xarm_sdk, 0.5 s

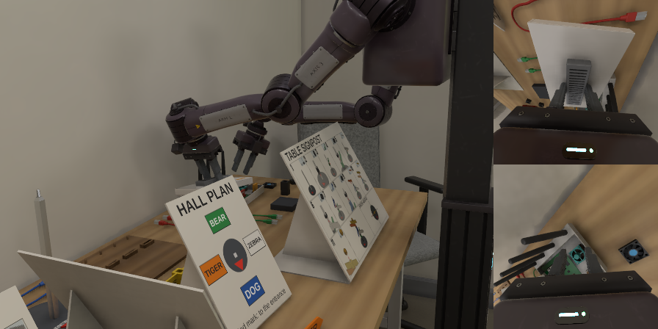R 602 -164 76, 34 22 -92, -49 -79 -37, 35. L 563 72 112, -18 -31 -93, 98 -16 -14, 35. Base. Camera -180 1246 484, 46 -86 -24, -88 -47 -3
right.set_servo_cartesian([602.3, -163.6, 76.2, -157.9, -9.0, -35.6])
right.set_gripper_position(272)
left.set_servo_cartesian([563.1, 71.7, 111.8, -171.6, 19.5, 83.6])
left.set_gripper_position(273)
base.move(0.0, 0.0, 0.0)

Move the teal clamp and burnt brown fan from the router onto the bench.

right.set_servo_cartesian([597.6, -156.8, 75.3, -165.4, -3.2, -54.2])
right.set_gripper_position(341)
left.set_servo_cartesian([563.0, 71.5, 111.9, -171.6, 19.6, 83.6])
left.set_gripper_position(0)
base.move(-0.1, 0.2, 0.0)
